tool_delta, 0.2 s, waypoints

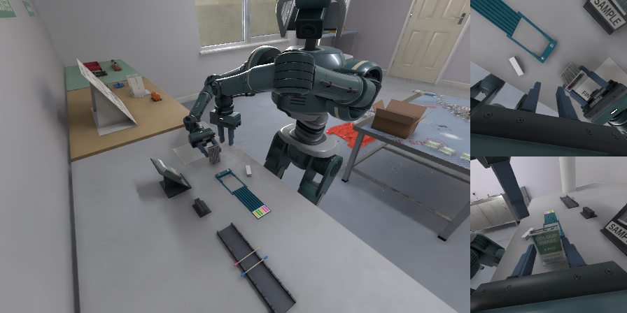R -114 497 735, 55 26 -80, -82 0 -57, 51. L -51 432 712, 0 100 -1, -85 0 53, 32. Base. Camera 558, -2 58 81, 100 4 0

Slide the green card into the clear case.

R497499501500498501498 L489462528500499467500 B499500500
